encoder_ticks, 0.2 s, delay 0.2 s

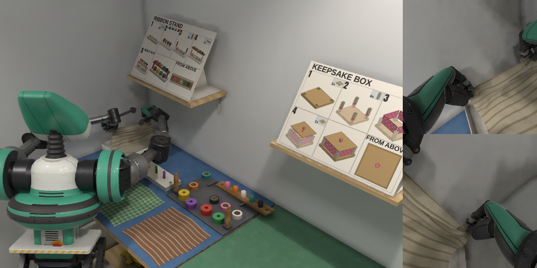R joints 99 31 -74 41 119 -29 -55, 853 -228 111, 53 18 -83, 67 52 53, 0, tips 14 42 124, 22 49 125, 4 51 125, -12 47 122, -27 49 109. L joints 111 -9 -92 52 40 -84 99, 726 -85 119, 34 -1 -94, -80 -52 -28, 0, tips 16 -47 121, 18 -58 126, 4 -50 124, -12 -48 122, -27 -50 110. Torso joints 115. Base. Camera -1272 -533 1165, 88 0 -47, 1 -100 1
3173,2404,1203,2513,3402,1713,1418,0,14,42,124,22,49,125,4,51,125,-12,47,122,-27,49,109,3313,1946,1000,2634,2500,1095,3173,0,16,-47,121,18,-58,126,4,-50,124,-12,-48,122,-27,-50,110,115,0,0,2048

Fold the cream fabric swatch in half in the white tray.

3184,2417,1160,2521,3370,1690,1494,0,19,73,107,19,30,116,5,41,120,-12,47,122,-27,50,109,3291,1961,1007,2668,2501,1101,3189,0,20,-69,108,20,-38,118,4,-44,121,-12,-48,122,-27,-50,110,115,0,0,2048
